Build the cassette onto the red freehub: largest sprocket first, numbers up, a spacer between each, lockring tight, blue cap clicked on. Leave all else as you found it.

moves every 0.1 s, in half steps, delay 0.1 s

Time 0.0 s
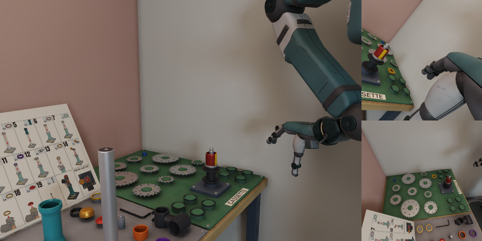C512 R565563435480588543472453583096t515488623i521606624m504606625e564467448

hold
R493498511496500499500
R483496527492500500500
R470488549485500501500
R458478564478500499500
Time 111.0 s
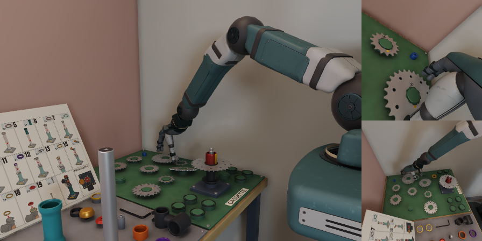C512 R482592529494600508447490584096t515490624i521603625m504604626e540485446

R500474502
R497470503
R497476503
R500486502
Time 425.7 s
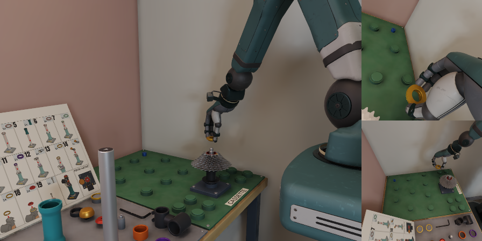C512 R524561491490599496472501596035t515522624i521572625m504571625e565443414

R492466447500492500500
R492486439500492500500
R492496437500492500500
R491500434498490500500
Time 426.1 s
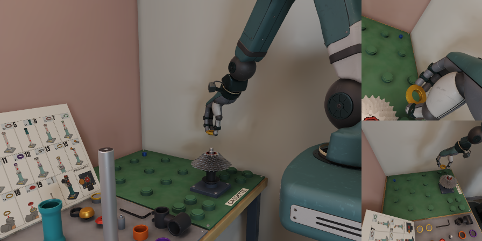C512 R522557479490599496466500594035t515522624i521572625m504571625e568439404

R490500436498490500500
R491502442500490500500
R492506453500492500500
R495514468
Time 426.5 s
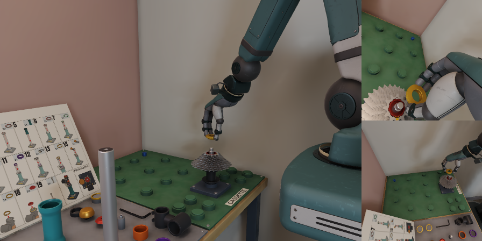C512 R521557467491599496460500591035t515522624i521572625m504571625e570437397

R496522483498498500500
R496526493
R499526498
R500524500
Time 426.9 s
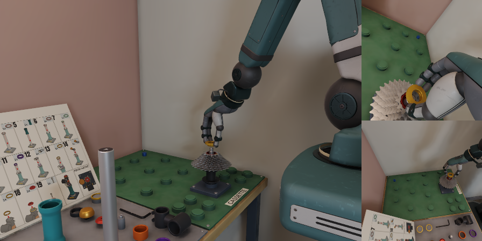C512 R520562465491599495459501591035t515522624i521572625m504571625e568438401

R500522500
R500514500
hold
Rt501506499i499496499m501497499
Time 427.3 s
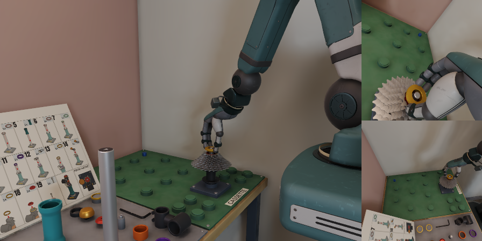C512 R520566465491599495459501591035t515522624i521572625m504571625e566439403

hold
hold
R498502501
R498506500
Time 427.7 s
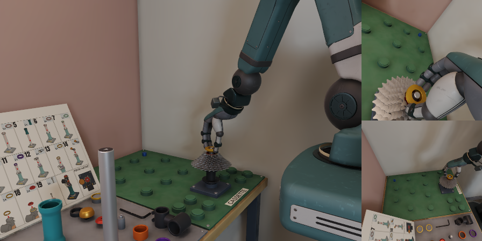C512 R520566465491599495459501591035t515522624i521572625m505571625e566439404

R500508500
R500508500
hold
R500502500t500505499i500497499m500498499
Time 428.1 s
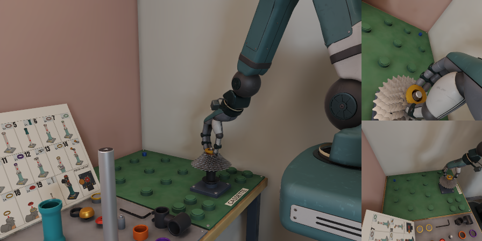C512 R520567465491599495459501591035t515522624i521572625m505571625e565439405

Rt500502500i500499500m500499500
Rt500499500i500501500m500501500
Rt500497500i500503500m500504500
Rt500495500i500505500m500506500
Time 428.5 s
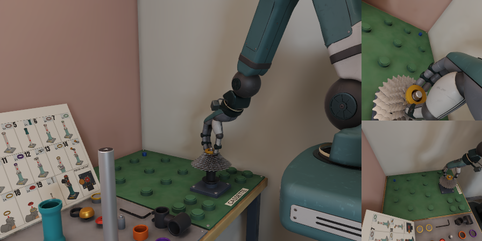C512 R520567465491599495459501591038t515520624i521573625m504572625e565439405

Rt500490500i500509500m500511500
Rt500493500i500507500
Rm500505500
hold
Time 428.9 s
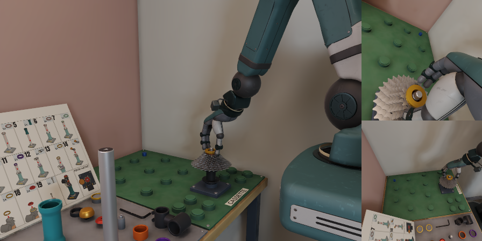C512 R520567465491599495459501591055t515512624i521582625m504582625e565439405

Rm500499500
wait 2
R495500503503490495500
R488500506508482492500
R486498507509478490500
R486498507507478489500
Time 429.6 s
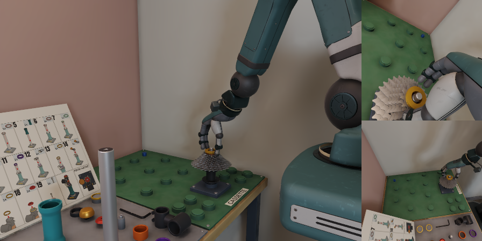C512 R519567466496600498449500586055t515512624i521582625m504582625e564440406

R480498508504484493500
R474500506502490499500
R472500508
R473500512500496500500t501506500
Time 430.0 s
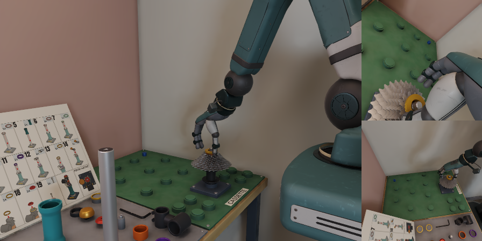C512 R514567467500600500442500582062t515505624i521582625m504582625e562441407

R476500517t500509500
R481500520t498511500
R486502524500502502500t496512500
R491502529t493512499
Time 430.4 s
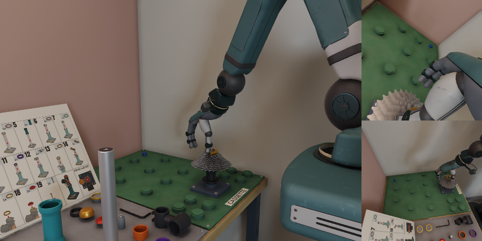C512 R511567470500600500441501581059t521508624i521582625m504582625e560442409

R501502531502504500500t491509499
R510502529502504500500t489506499
R517502522500506500500t491501500
R525500516500508500500t499496500
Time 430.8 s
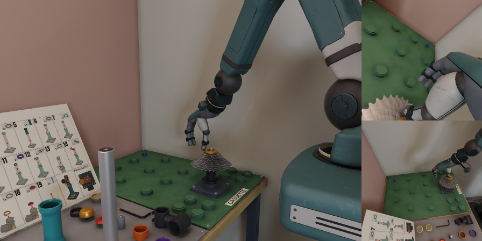C512 R511567476500600500444500583048t513519624i521582625m504582625e559443412

R529500507500508500500t503494501
R531500501502506500500t504494500
R529502490500504500500t502492501
R525502481t501490501
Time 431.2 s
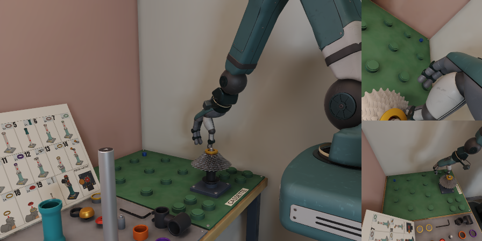C512 R517567478500600500448499586048t515519624i521582625m504582625e562442411

R519502478t502488501
R514502475t505487501
R506502473500498500500t507487500
R500502471t509490500
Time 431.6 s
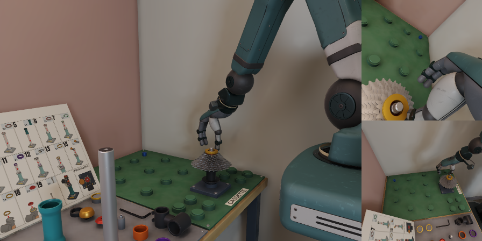C512 R520567473500600500448500585058t510509624i521582625m504582625e563441408

R491502475500496500500t510495500
R487502478500494500500t507500500
R481500483500494500500t504503500
R476500488500494500500t499506500
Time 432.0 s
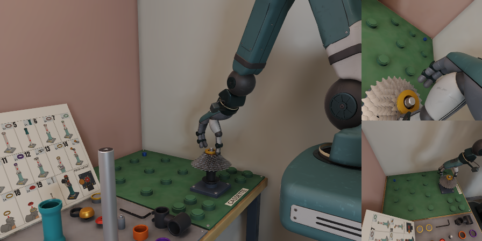C512 R518567468500600500445500583062t520505624i521582625m504582625e563440407

R475500494500494500500t496506500
R473500500500496500500t495506500
R475500509500496500500t496507500
R478500515t497509500
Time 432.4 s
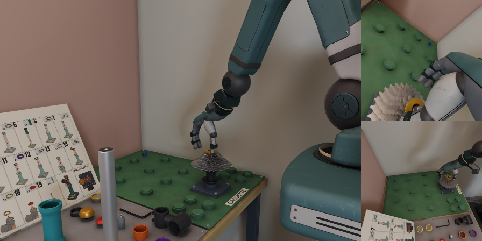C512 R514567468500600500442500581061t517506624i521582625m504582625e561441408

R481500522t497510500
R486502525t495512500
R493502529502502500500t493512500
R501504531502504500500t490511500
